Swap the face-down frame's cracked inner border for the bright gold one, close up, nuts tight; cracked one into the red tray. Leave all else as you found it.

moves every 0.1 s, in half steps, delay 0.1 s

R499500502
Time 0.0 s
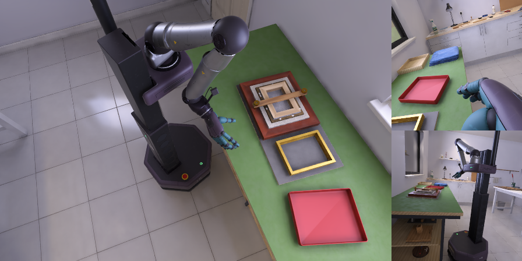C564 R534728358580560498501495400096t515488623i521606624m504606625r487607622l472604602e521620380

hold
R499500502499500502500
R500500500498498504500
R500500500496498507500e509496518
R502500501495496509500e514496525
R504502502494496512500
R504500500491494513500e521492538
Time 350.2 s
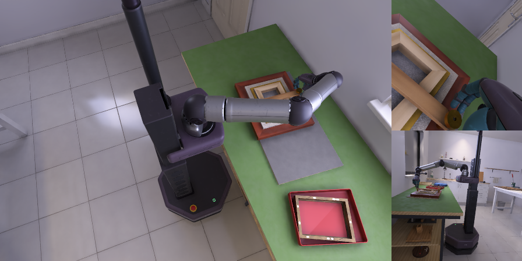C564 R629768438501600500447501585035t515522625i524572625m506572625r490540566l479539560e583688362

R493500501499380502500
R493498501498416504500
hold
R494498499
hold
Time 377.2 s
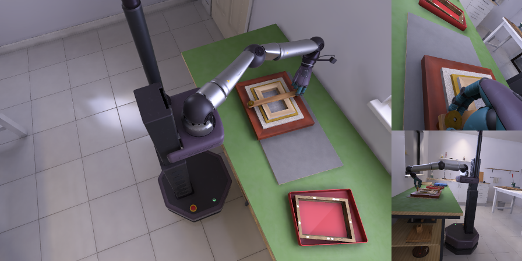C564 R628769438500600499464499407021t513527624i524563625m508564625r490543556l478542551e555699433

Rt510525492m498483492
Rt507518495i498491497m498487494
R498498499t502505499i499497499m499496499
R496498503502502501500t499499500i500501500m501501500
Rt500497500i500503500m501503500
Rt500495500i500506500m501506500r500500501
Rt501486500i500515500m499515499r500498503l500500503
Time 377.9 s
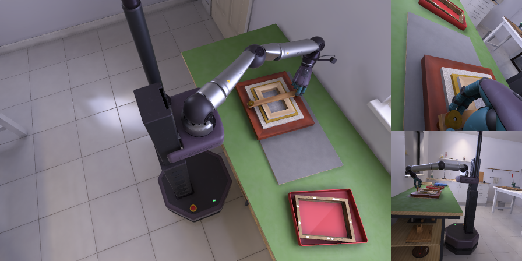C564 R629769438500600500464500407027t513525624i524566625m508567626r490543556l478542551e556699433

Rt501490500i499516499m499515499r500498506l501498505
Ri499510500m499508500r500500504l501498506
Rt501499500i499502500m499501500r500500503l500499503
Ri500498500r500500502l500500502
Ri500498500r500500502l500500502
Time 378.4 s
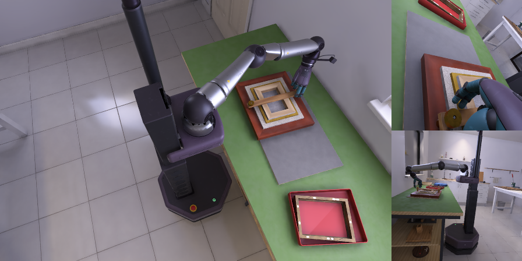C564 R628769439500600500464500407051t515514624i523580625m506580625r490541563l478540557e556699433

Rm500499500r500500502
R497494496r500500502
R497480496l500499501
R497460496501498498500r500499501
R491434495500498496500r500499501l501499501
R480418495498494490500
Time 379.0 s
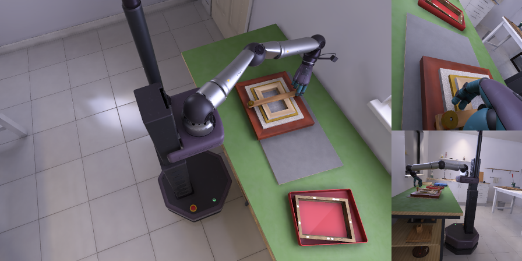C564 R628764438500600500464500407050t515514624i523579625m506579625r490540565l478539559e554694435

R461420489494490481500r500500501
R440432485489484472500
R425444480489482465500e339450578
R410446474488478458500e307460571
R396444470488474449500
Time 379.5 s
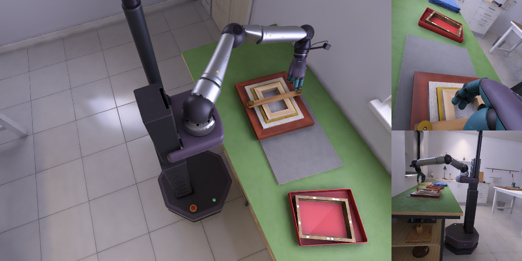C564 R617749436521598496475501403050t515514624i523579625m506579625r490540566l479539560e525681450

R382442467488470440500
R373442463490468436500
R372444460492468436500
R379446461496468437500
R398454466499472445500
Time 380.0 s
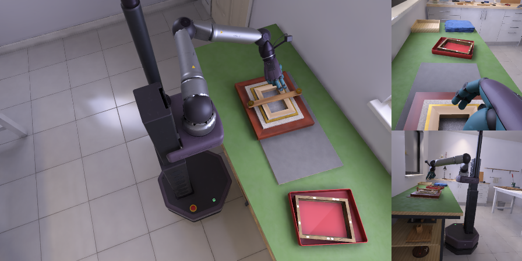C564 R592737429562579500499501400050t515514624i523579625m506579625r490540566l479539560e472680451

R420464473500478455500
R451476482501488471500
R476488490
hold
hold
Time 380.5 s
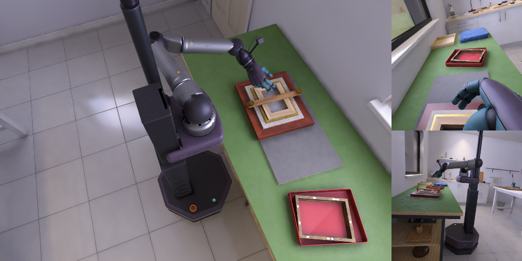C564 R582732426576564507509500400050t515514624i523579625m506579625r490540566l479539560e452687443

hold
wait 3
R502502496
hold
hold
hold
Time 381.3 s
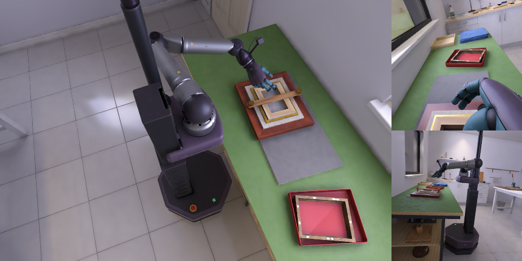C564 R582732426576564507509500400050t515514624i523579625m506579625r490540566l479539560e452687444

hold
hold
hold
hold
hold
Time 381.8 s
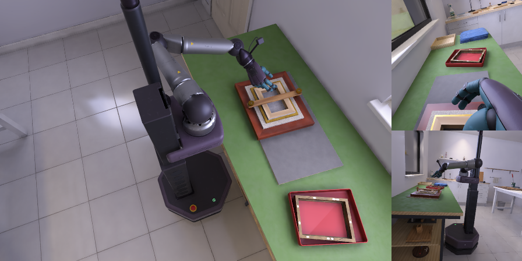C564 R582732426576564507509500400050t515514624i523579625m506579625r490540566l479539560e452687444

hold
hold
hold
hold
hold
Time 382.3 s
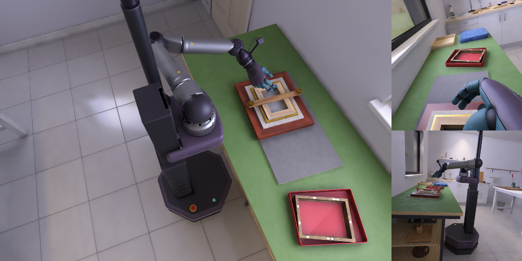C564 R582732426576564507509500400050t515514624i523579625m506579625r490540566l479539560e452687444

done
